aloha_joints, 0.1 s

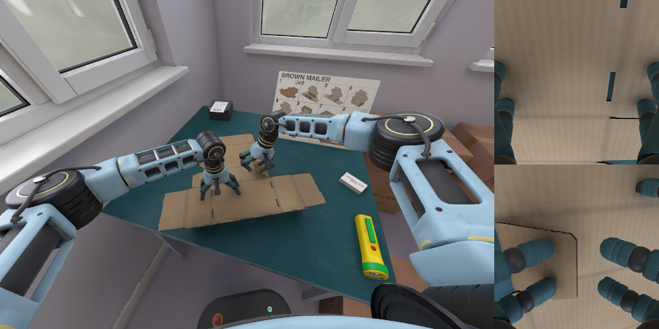R joints 94 28 -112 72 -66 63 126, 556 -107 32, -1 28 -96, -2 96 28, 31, tips 19 -23 109, 19 24 109, -19 25 109, -19 -24 109. L joints 78 18 -91 83 -101 85 156, 485 33 14, 1 0 -100, -2 100 0, 112, tips 19 66 131, 19 -67 131, -19 -67 131, -19 66 131. Torso joints 574. Base. Head -9 47. Camera 128 -13 533, 67 -11 -73, -16 -99 0
[1.370, 0.323, -1.581, 1.453, -1.756, 1.475, 2.729, 1.00, 0.019, 0.066, 0.131, 0.019, -0.067, 0.131, -0.019, -0.067, 0.131, -0.019, 0.066, 0.131, 1.644, 0.491, -1.949, 1.264, -1.160, 1.093, 2.192, 0.28, 0.019, -0.023, 0.109, 0.019, 0.024, 0.109, -0.019, 0.025, 0.109, -0.019, -0.024, 0.109, 0.574, 0.000, 0.000, 0.000, -0.157, 0.825]

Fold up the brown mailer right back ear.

[1.351, 0.319, -1.592, 1.437, -1.766, 1.454, 2.721, 0.91, 0.019, 0.060, 0.134, 0.019, -0.058, 0.134, -0.019, -0.062, 0.133, -0.019, 0.056, 0.135, 1.609, 0.442, -1.953, 1.227, -1.171, 1.062, 2.206, 0.27, 0.019, -0.023, 0.109, 0.019, 0.024, 0.109, -0.019, 0.025, 0.109, -0.019, -0.024, 0.109, 0.572, 0.000, 0.000, 0.000, -0.158, 0.825]
